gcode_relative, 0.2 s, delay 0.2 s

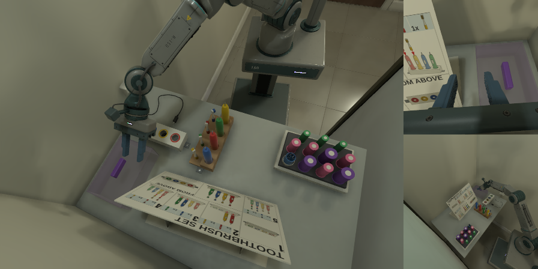R 748 -374 203, 73 -9 -68, -14 -99 -1, 42. Camera 889 -54 775, -39 -20 -90, -24 96 -11

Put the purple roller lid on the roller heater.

G91 G1 X8.4 Y-31.6 Z-28.2 A-0.1 B0.0 C-0.4 S41.6
